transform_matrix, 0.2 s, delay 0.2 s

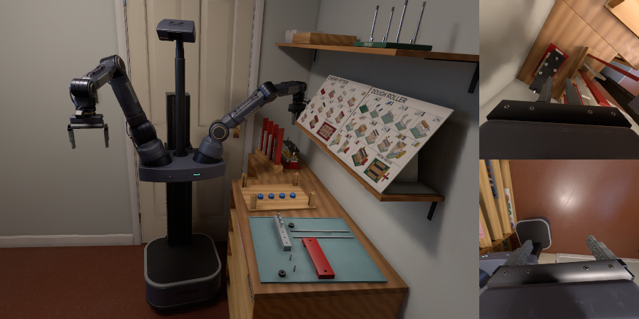R 363 -398 350, 0 0 -100, 0 -100 0, 110. L -55 728 314, 0 2 -100, 34 -94 -2, 25. Base. Camera 1605 -179 772, -88 29 -37, 29 95 7
right matrix: 1.000 -0.001 -0.001 0.363 -0.001 -1.000 -0.001 -0.398 -0.001 0.001 -1.000 0.350; gripper: 0.110
left matrix: 0.940 0.342 -0.003 -0.055 0.342 -0.940 0.016 0.728 0.003 -0.016 -1.000 0.314; gripper: 0.025
base: 0.000 0.000 0.000

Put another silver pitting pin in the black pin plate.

right matrix: 1.000 -0.001 -0.001 0.363 -0.001 -1.000 0.000 -0.399 -0.001 0.000 -1.000 0.349
left matrix: 0.940 0.341 -0.003 0.027 0.341 -0.940 0.002 0.638 -0.002 -0.003 -1.000 0.337
